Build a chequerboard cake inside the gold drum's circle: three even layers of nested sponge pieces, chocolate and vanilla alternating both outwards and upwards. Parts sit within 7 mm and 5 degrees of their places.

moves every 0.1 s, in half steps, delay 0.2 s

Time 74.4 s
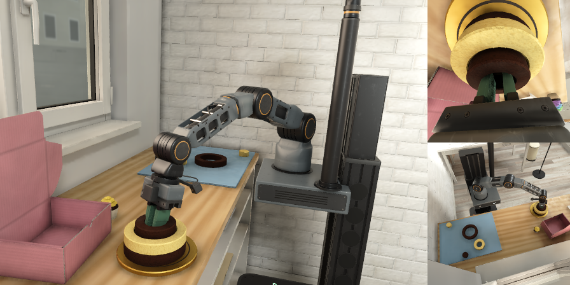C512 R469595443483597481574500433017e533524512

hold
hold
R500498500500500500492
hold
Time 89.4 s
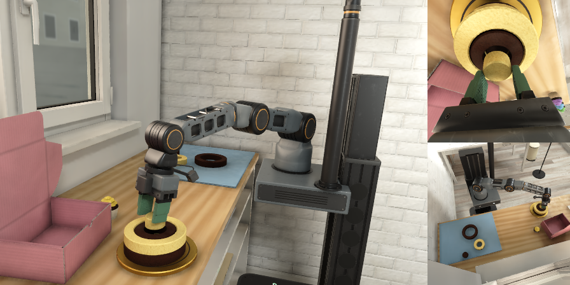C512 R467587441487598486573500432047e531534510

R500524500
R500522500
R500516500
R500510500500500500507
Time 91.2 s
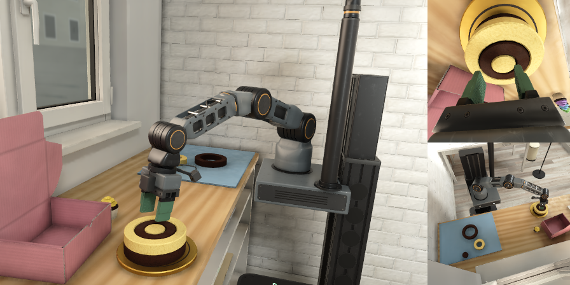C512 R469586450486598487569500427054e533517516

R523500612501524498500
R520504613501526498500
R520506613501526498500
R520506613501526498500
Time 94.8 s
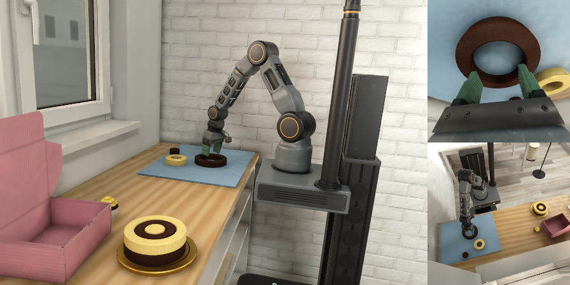C512 R504598638488599510434499425067e550484597

R500514500
R498528499
R497536501
R500536500
R500526500
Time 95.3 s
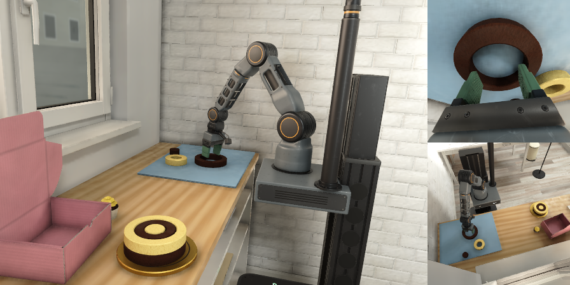C512 R503602638488599510434499425067e547486599

R500514500500500500510
R500504500
hold
R500500500
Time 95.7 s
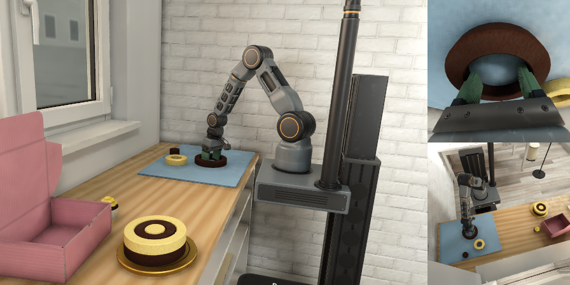C512 R503606638488599510434499425067e545488601

hold
hold
R500498500
R500492500
R500480500
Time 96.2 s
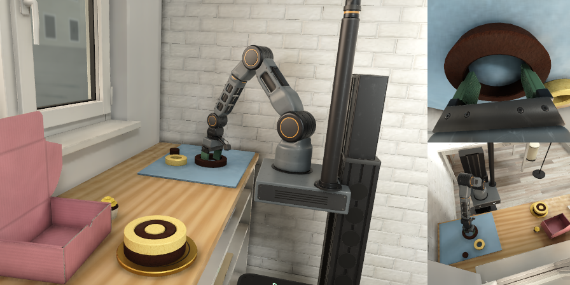C512 R503606638488599510434500425075e545488601

R500464500
R500454500
R500458500
R500470500
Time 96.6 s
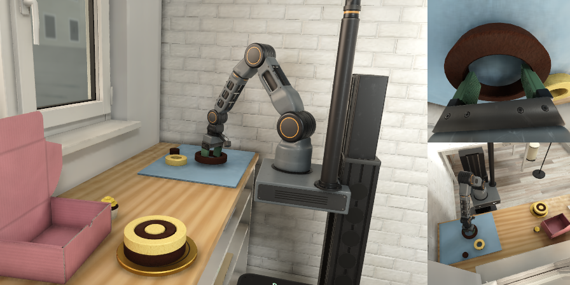C512 R503600638488599510434499425075e549485598

R500486500
hold
hold
R496486481500496500500
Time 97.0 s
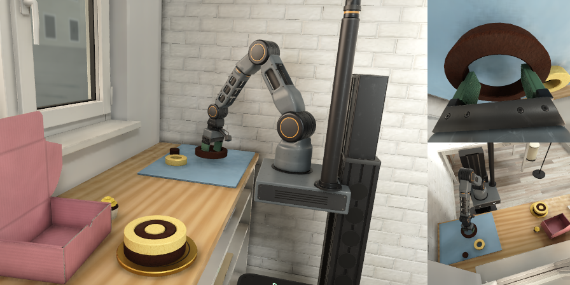C512 R503596638488599510434499425075e550483596

R492474458500490500500
R489472427502484501500
R485480405500478500500
R483486394500476500500
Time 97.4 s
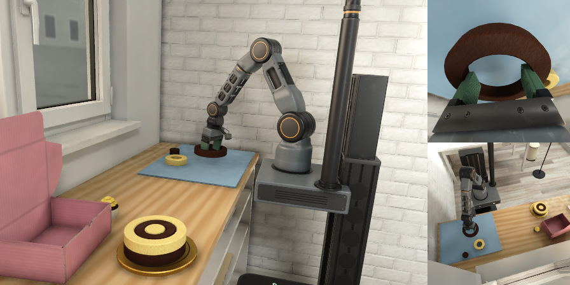C512 R502593632488599510437500422075e552481593

R483490389500474500500
R481492388500474500500
R481494388500474500500
R481494388498474499500
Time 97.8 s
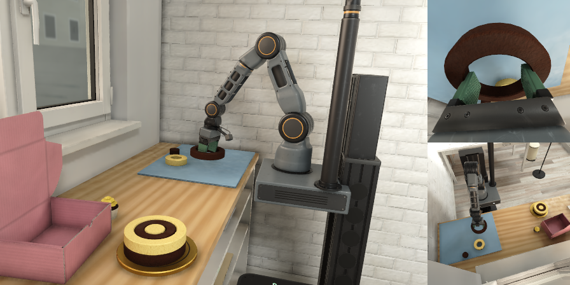C512 R498590607486599508454500411075e555477580

R481494388497474501500
R481496388497474501500
R481496388500474500500
R480496387500474500500
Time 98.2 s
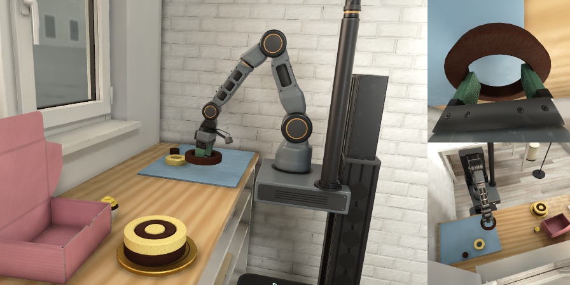C512 R494589583485599504471500404075e555476572

R480496387500474500500
R481496388497474501500
R481496388497474501500
R480496387498474499500
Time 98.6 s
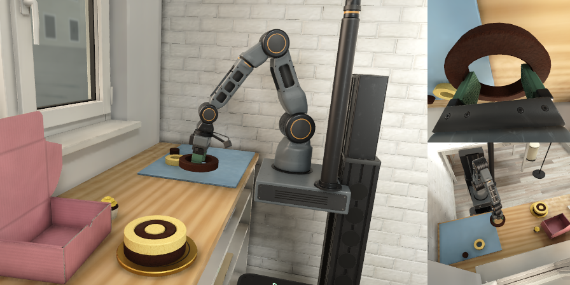C512 R489588560484599502490500401075e553476564

R480496387500474500500
R480496387500474500500
R480496387499474502500
R480496387497474501500
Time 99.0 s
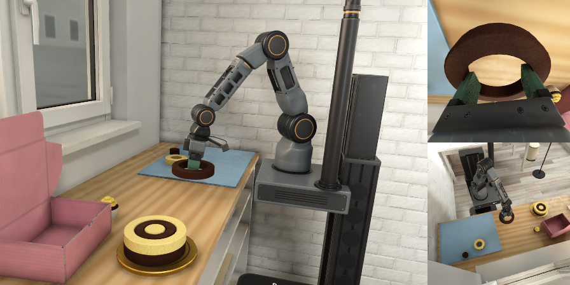C512 R485587536484599499508501400075e550479556

R480496387498474499500
R481496386500474500500
R481496386500474500500
R480496387498474499500
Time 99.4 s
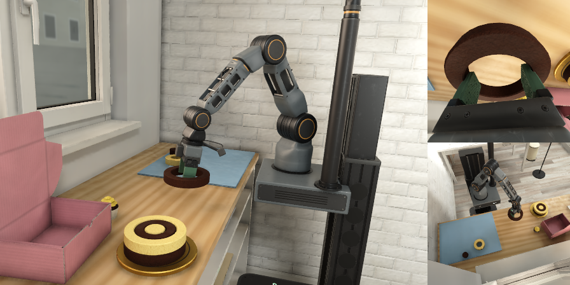C512 R482587516485599497525500403075e546482549

R480496387497474501500
R480496387499474502500
R481496388499474502500
R481498388500474500500
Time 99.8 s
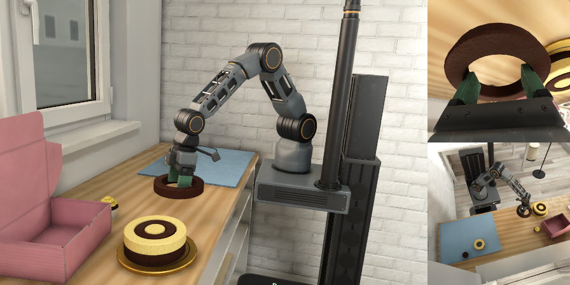C512 R477586489486599493544500410075e541491535

R481498388498474499500
R480498387498474499500
R480500390499474502500
R481506396499476502500
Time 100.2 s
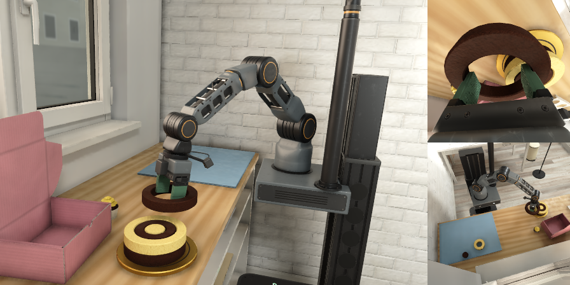C512 R473585465488599491561500420075e536504523

R483510404499478502500
R487516426498484499500
R489520452498488499500
R494516477
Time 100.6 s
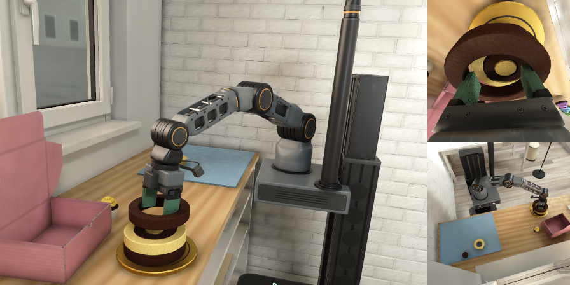C512 R470587446489599489572500431075e532525512

R497506491499498502500
hold
hold
hold
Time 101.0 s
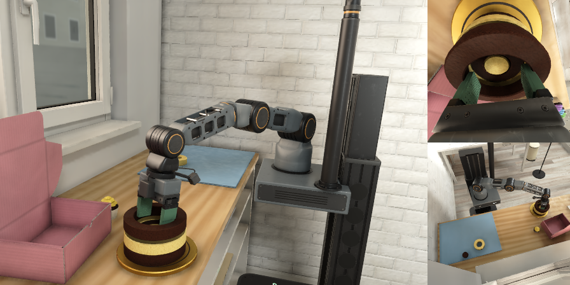C512 R469589442489599488574500433075e531533510

hold
hold
R501498503
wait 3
R500504500
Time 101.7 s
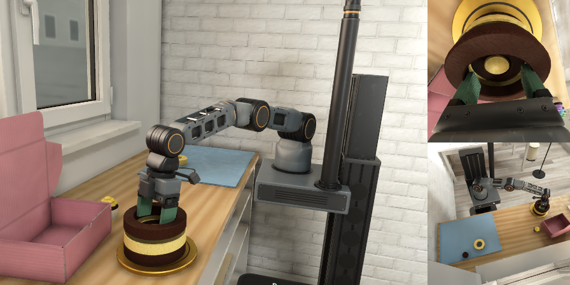C512 R469589443489599488574500433075e531532511

R502510501
R502512501
R500508500
hold
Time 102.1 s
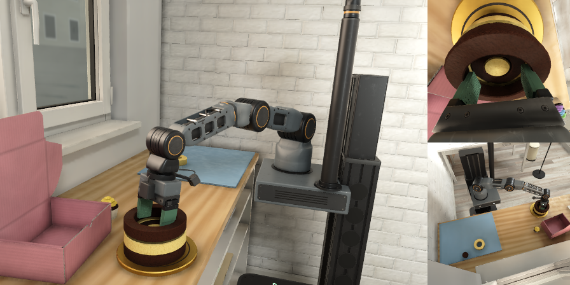C512 R469590443489599488574500433075e531532511

hold
R502500501
R502500501500500500490
hold
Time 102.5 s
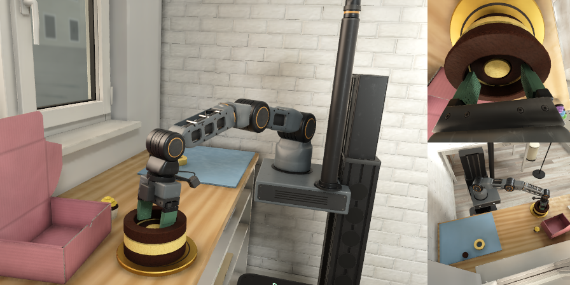C512 R469591443489599488574500433075e531533511

hold
hold
hold
hold
hold
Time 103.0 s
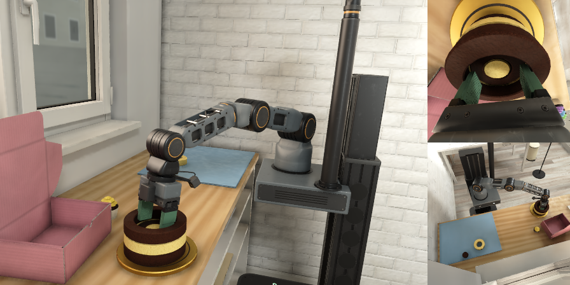C512 R469591443489599488574500433068e531532511

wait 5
R500478500
R499456504
R498452532500506500500
R495464564500514500460
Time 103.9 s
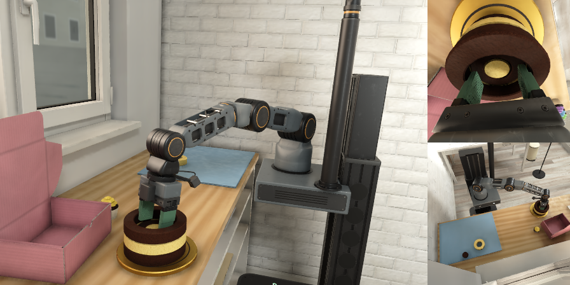C512 R469588443489599488574500433065e532530511

R496478591500518500460
R497490607500522500460
R497500614500522500500
R496502613501522498460
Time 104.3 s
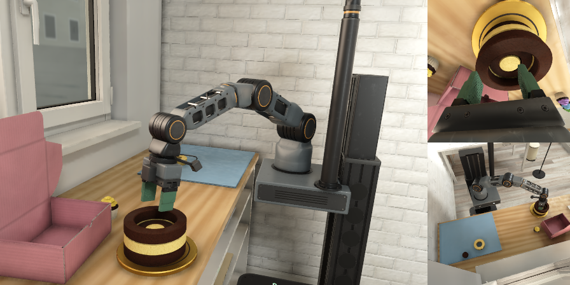C512 R469582457488599489567500426060e534509521

R496506613501522498461
R496508613501524498500
R496506613503524499500
R496506613503522499500
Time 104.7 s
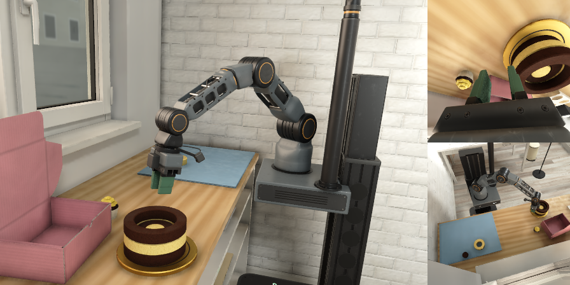C512 R468583478487599491556500417029e535499530

R496506613500522500500
R494508612500522500500
R495506610500522500500
R495506610503524499500
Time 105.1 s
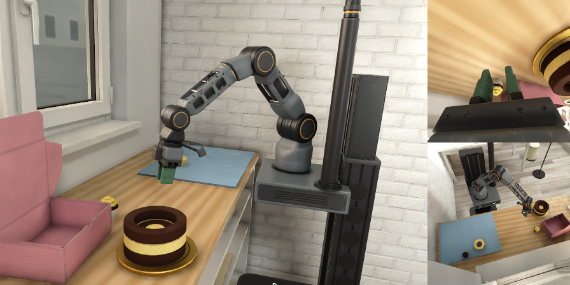C512 R467584505485599493539499408017e537490544

R496506613503524499500
R496508613500522500500
R495508610500522500500
R495506610500522500500
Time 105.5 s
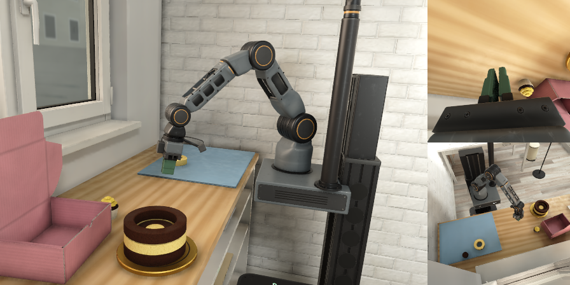C512 R466585525485599496525500403006e538487551

R494506612501522498500
R494506612501524498500
R495508610502524501500
R495508610502522501500
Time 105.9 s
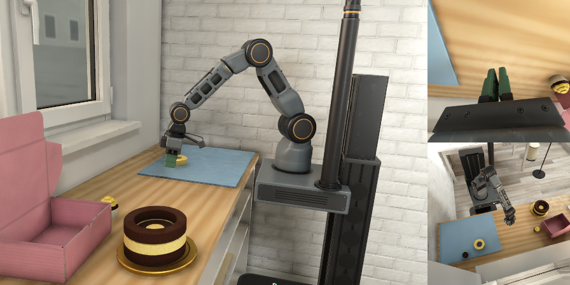C512 R465587549484599498509499400006e538485560

R494506612500522500500
R494506612500522500500
R494508612502522501500
R495508610503524499500
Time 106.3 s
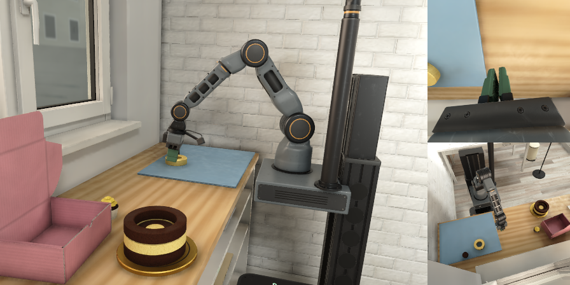C512 R465589576484599501490499400006e537486572

R495508610501524498500
R494508612500522500500
R494510612500522500500
R494512609502522501500
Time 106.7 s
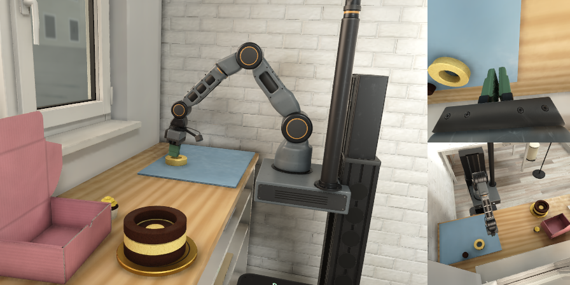C512 R464590596485599504476500403006e535488579

R494516605502522501500
R496520599500520500500
R497524573500516500500
R499526545502510501500
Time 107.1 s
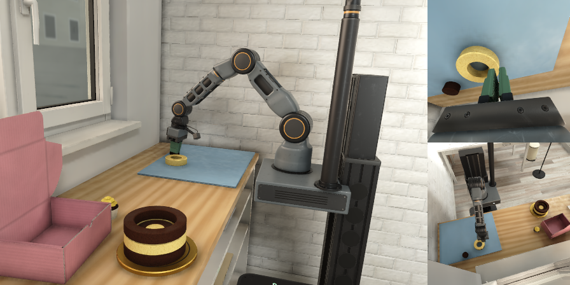C512 R463593622486599506459500409006e531495592

R499516519
hold
hold
hold
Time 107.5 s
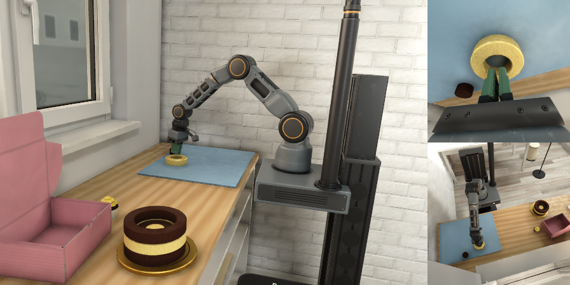C512 R463597631486599507453500412006e530498595

hold
R503514499
R504530498
R504540498
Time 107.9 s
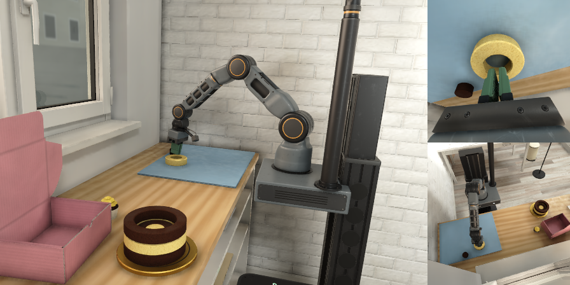C512 R463597631486599507453500412006e530498595

R501536498
R500526500
R500514500500500500513
hold
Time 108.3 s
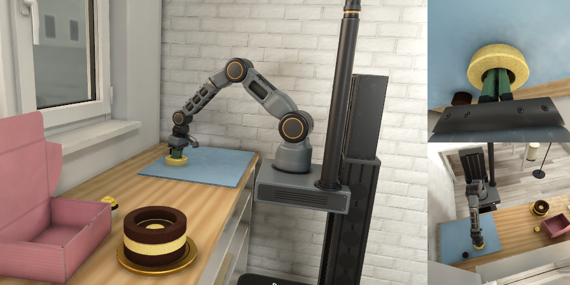C512 R463605631486599507453500412006e527502597

R500500500
hold
hold
hold
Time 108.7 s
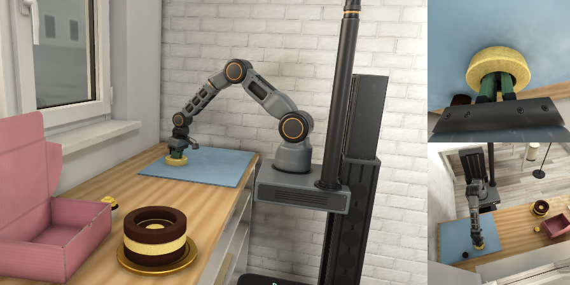C512 R463606631486599507453500412017e527502597

hold
R500492500
R500480500
R500464500
R500454500
R500458500
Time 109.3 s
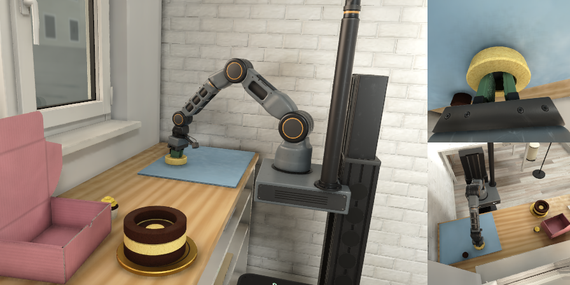C512 R463603631486599507453500412018e528500596

R500470500
R500486500
hold
hold
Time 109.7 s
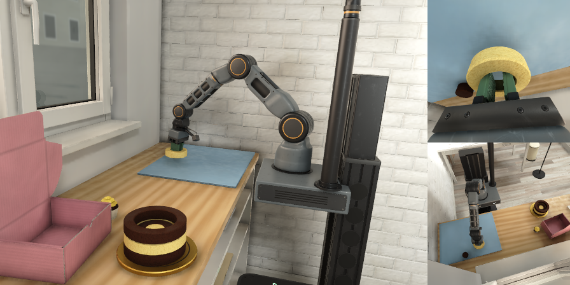C512 R463596631486599507453500412018e531497595

R501486481500496500500
R502472458500492500500
R502468426500486500500
R503476403500480500500
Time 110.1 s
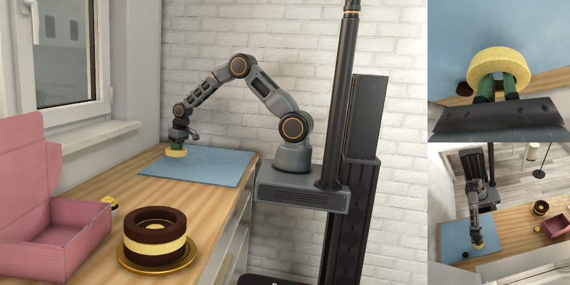C512 R463594628486599507455500411018e532494593

R505482390500478500500
R506484388500476500500
R506488388498476499500
R504490387498476499500
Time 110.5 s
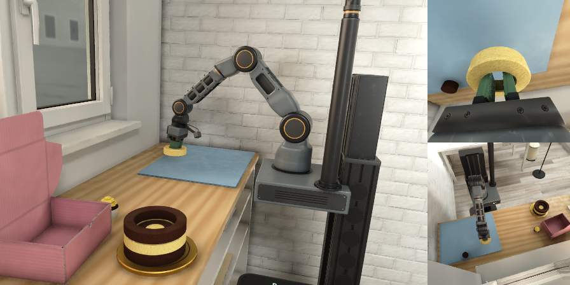C512 R464589608485599505468500405018e535488582

R505490385500478500500
R505490385500478500500
R504492387498476499500
R503492389498476499500
